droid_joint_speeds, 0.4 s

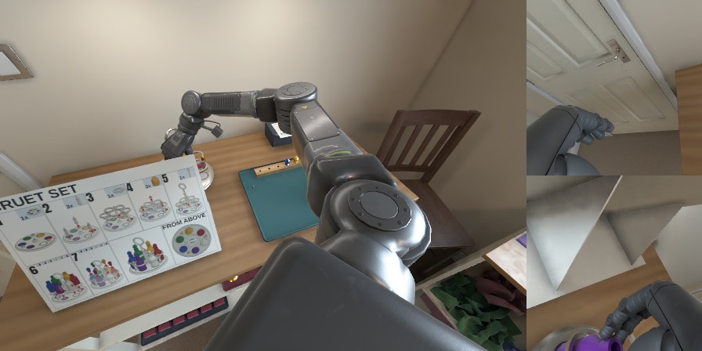R joints 86 51 -97 66 129 -63 -89, 549 -301 112, 15 0 -99, 3 100 1, 16, tips 15 29 125, 24 59 125, 6 61 125, -10 43 56, -22 42 51. L joints 97 29 -46 78 56 -108 33, 567 210 458, 0 0 -100, -100 0 0, 96, tips 15 12 123, 21 -106 124, 4 -106 125, -13 -107 122, -28 -104 102. Torso joints 313. Base. Head -54 46. Camera 53 -66 604, 39 -56 -73, -81 -59 2

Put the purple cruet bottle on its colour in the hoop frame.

[0.14, 0.23, 0.01, 0.34, -0.10, -0.01, 0.21, 0.65, 0.000, -0.017, 0.000, -0.001, 0.025, 0.000, -0.001, 0.022, 0.000, 0.000, -0.003, 0.008, 0.001, -0.005, 0.012, 0.00, 0.00, 0.00, 0.01, 0.00, -0.01, 0.01, 0.00, 0.000, 0.000, 0.000, 0.000, 0.000, 0.000, 0.000, 0.000, 0.000, 0.000, 0.000, 0.000, 0.000, 0.000, 0.000, 0.000, 0.000, 0.000, 0.000, 0.00, 0.00]
